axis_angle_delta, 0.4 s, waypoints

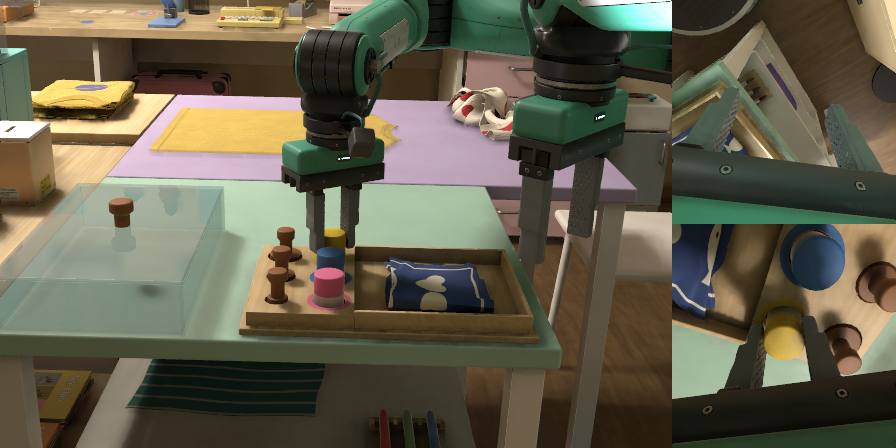R 556 -149 47, -1 -1 -100, 91 42 -1, 31. L 388 129 160, 0 0 -100, 73 68 0, 74. Base. Camera 640 801 424, -9 -93 -35, -100 8 2

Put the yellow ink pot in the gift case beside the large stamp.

right position: -0.1 0.0 0.4; rotation: 0.05 -0.99 0.10 0.2; gripper: 4.2
left position: 0.0 -0.1 0.0; rotation: -0.07 -0.78 -0.62 0.6
base: 0.0 0.0 0.0
